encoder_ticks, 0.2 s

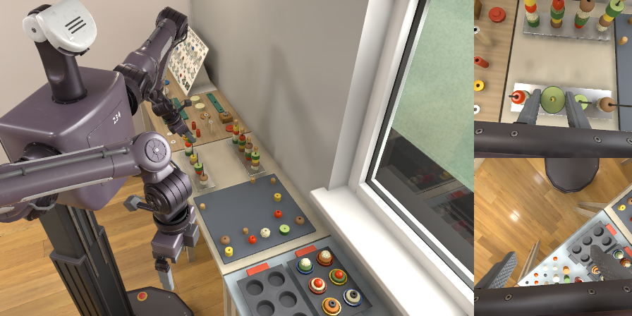R joints -25 137 43 125 -70 38 160, 390 -213 478, 0 0 -100, 0 100 0, 110. L joints -14 107 -99 112 49 -20 -62, 91 576 167, 39 31 -86, 62 -78 0, 35. Torso joints 931. Base. Camera 636 -639 1166, -21 73 -65, 96 27 0
1767,3602,2543,3470,1255,2478,3863,110,1893,3263,916,3321,2607,1821,1345,35,931,0,0,2048

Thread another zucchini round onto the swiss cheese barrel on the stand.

1767,3602,2543,3470,1255,2478,3863,110,1895,3246,918,3306,2604,1818,1347,30,931,0,0,2048
